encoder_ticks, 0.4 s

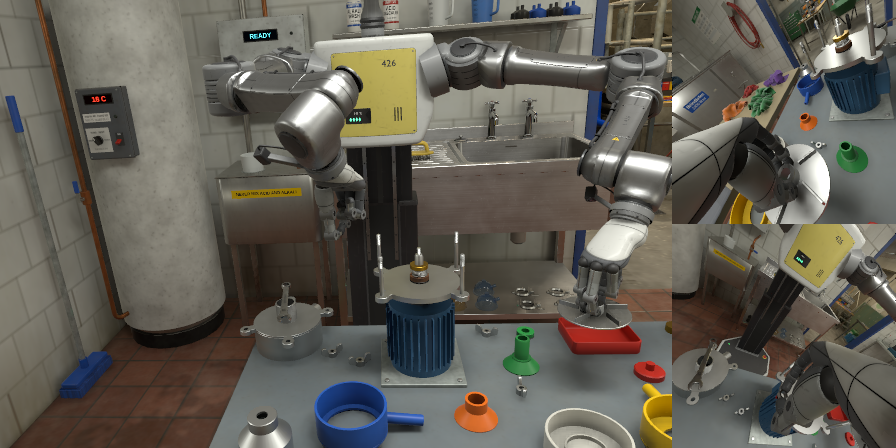R joints 85 26 -73 58 123 -102 -108, 655 -54 303, 0 -1 -100, -94 34 0, 1, tips 18 39 122, 19 64 123, 7 48 71, -11 45 62. L joints 52 73 -73 97 92 -31 -16, 653 383 163, 0 0 -100, -71 70 0, 20, tips 15 -31 134, 25 -68 136, 6 -67 135, -11 -46 60. Torso joints 819. Base. Camera 1456 42 602, -94 -12 -32, -10 99 -7
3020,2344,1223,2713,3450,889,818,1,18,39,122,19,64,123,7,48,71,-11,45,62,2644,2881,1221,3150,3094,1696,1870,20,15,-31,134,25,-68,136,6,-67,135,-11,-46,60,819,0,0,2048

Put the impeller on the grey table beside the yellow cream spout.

3020,2345,1223,2714,3450,889,819,0,17,43,121,20,60,121,7,47,71,-11,45,62,2583,2792,1207,3036,3103,1753,1786,5,17,-57,125,23,-53,131,6,-55,130,-11,-46,60,819,0,0,2048
